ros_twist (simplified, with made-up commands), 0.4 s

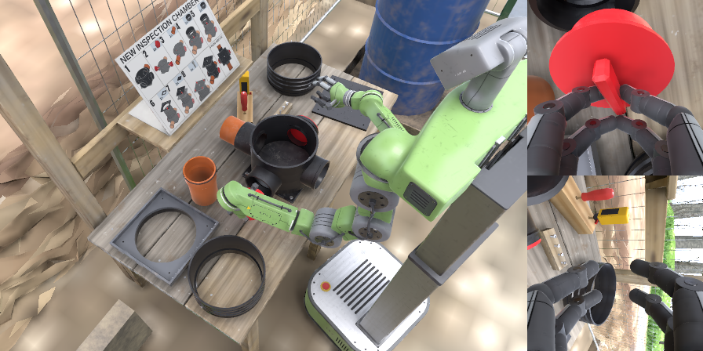R 622 -178 291, 93 14 -35, 35 0 94, 32, tips 18 -24 147, 18 24 147, -18 24 147, -18 -23 146. L 463 321 126, 19 -29 -94, -98 -9 -17, 8, tips 19 10 145, 18 -14 145, -18 -3 142, -18 7 144. Base. Camera -150 749 1474, 42 -36 -83, -65 -76 0

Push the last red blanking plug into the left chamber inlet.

right_twist: {linear: {x: 0.000, y: 0.000, z: 0.000}, angular: {x: 0.00, y: 0.00, z: 0.00}}
right_gripper: {position: 0.032}
right_thumb: {thumb_x: 0.000, thumb_y: 0.000, thumb_z: 0.000}
right_index: {index_x: 0.000, index_y: 0.000, index_z: 0.000}
right_middle: {middle_x: 0.000, middle_y: 0.000, middle_z: 0.000}
right_ring: {ring_x: 0.000, ring_y: 0.000, ring_z: 0.000}
left_twist: {linear: {x: 0.032, y: -0.041, z: -0.049}, angular: {x: -0.66, y: -0.23, z: 0.01}}
left_gripper: {position: 0.000}
left_thumb: {thumb_x: 0.000, thumb_y: 0.000, thumb_z: 0.000}
left_index: {index_x: 0.003, index_y: 0.000, index_z: 0.002}
left_middle: {middle_x: 0.000, middle_y: 0.000, middle_z: 0.000}
left_ring: {ring_x: 0.000, ring_y: 0.000, ring_z: 0.000}
cmd_vel: {linear: {x: 0.000, y: 0.000}, angular: {z: 0.000}}
